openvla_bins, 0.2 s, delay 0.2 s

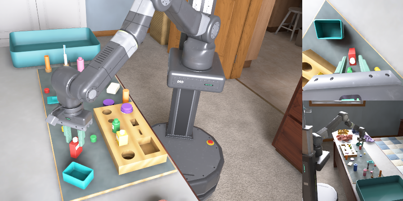R -250 131 888, -7 83 55, -95 -23 22, 37. Base. Camera 1400, 8 -83 -55

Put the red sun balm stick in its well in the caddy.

128 129 129 128 128 128 39 128 128 128
